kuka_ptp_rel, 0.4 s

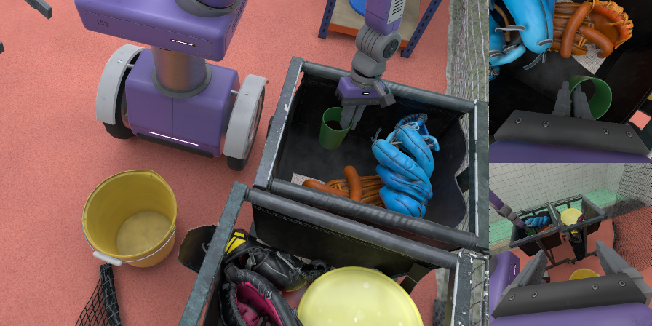R joints 1 8 -12 128 62 56 47, 396 -86 886, 27 86 -42, 96 -29 3, 94. L joints 76 30 -1 119 63 13 66, 180 531 569, 28 3 -96, 41 -91 10, 9. Torso joints 8. Camera 796 402 1361, -47 -10 -88, -27 96 4

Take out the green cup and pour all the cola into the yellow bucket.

L: PTP_REL {A1 -4.72, A2 -3.76, A3 -5.31, A4 1.02, A5 -4.98, A6 3.29, A7 5.38}
L: GRIP(6.7)
